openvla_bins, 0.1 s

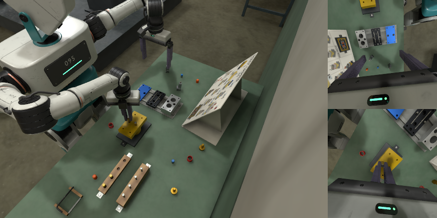R -164 40 947, 0 61 80, 100 1 -1, 11. L -37 -236 999, -1 61 80, -86 -41 30, 128. Base. Camera 882, 1 -60 -80

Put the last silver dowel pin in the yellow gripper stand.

128 129 130 128 128 128 0 128 128 128 128 128 128 255 128 128 128
